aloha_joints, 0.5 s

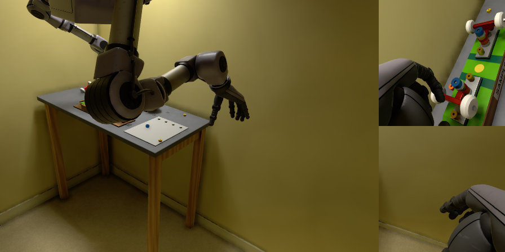R joints -36 30 139 9 -65 24, 306 -329 1006, 0 0 -100, 100 0 0, 96, tips 15 -12 123, 26 105 124, 5 106 125, -16 106 122, -40 102 103. L joints -35 64 99 71 -22 -23, 340 536 911, 3 5 -100, -93 37 -1, 14, tips 15 -26 109, 23 -67 110, 5 -44 74, -11 -40 66, -27 -38 60. Torso joints 764. Base. Camera -319 -854 1348, 60 67 -43, 77 -64 8
[-0.608, 1.123, 1.730, 1.243, -0.392, -0.396, 0.15, 0.015, -0.026, 0.109, 0.023, -0.067, 0.110, 0.005, -0.044, 0.074, -0.011, -0.040, 0.066, -0.027, -0.038, 0.060, -0.622, 0.516, 2.429, 0.164, -1.128, 0.426, 1.00, 0.015, -0.012, 0.123, 0.026, 0.105, 0.124, 0.005, 0.106, 0.125, -0.016, 0.106, 0.122, -0.040, 0.102, 0.103, 0.764, 0.000, 0.000, 0.000]

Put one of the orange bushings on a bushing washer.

[-0.359, 0.729, 1.746, 0.287, -0.765, 0.519, 0.15, 0.015, -0.025, 0.108, 0.023, -0.067, 0.110, 0.005, -0.044, 0.074, -0.011, -0.040, 0.066, -0.027, -0.038, 0.059, -0.623, 0.519, 2.429, 0.164, -1.128, 0.428, 1.00, 0.015, -0.012, 0.123, 0.026, 0.105, 0.124, 0.005, 0.106, 0.125, -0.016, 0.106, 0.122, -0.040, 0.102, 0.103, 0.764, 0.000, 0.000, 0.000]
